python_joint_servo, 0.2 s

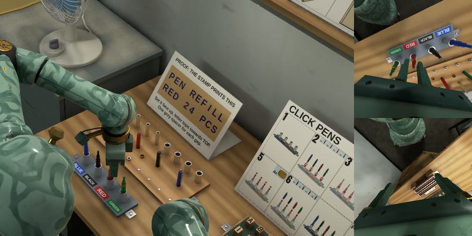R joints 127 12 -97 113 144 -95 125, 349 6 244, 0 0 -100, 0 100 0, 110. L joints 61 103 -68 129 112 -87 48, 303 452 91, -1 0 -100, 9 100 0, 22. Torso joints 292. Base. Camera 166 -478 1159, 22 70 -68, 97 -21 10
right.servo_j([2.223, 0.215, -1.697, 1.969, 2.510, -1.652, 2.178])
right.gripper.move(0.110)
left.servo_j([1.068, 1.805, -1.194, 2.246, 1.959, -1.521, 0.833])
left.gripper.move(0.022)
torso.move(0.292)
base.move(0.000, 0.000, 0.000)

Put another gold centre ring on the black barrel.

right.servo_j([2.223, 0.216, -1.697, 1.970, 2.510, -1.652, 2.178])
left.servo_j([1.077, 1.825, -1.148, 2.261, 2.010, -1.567, 0.857])
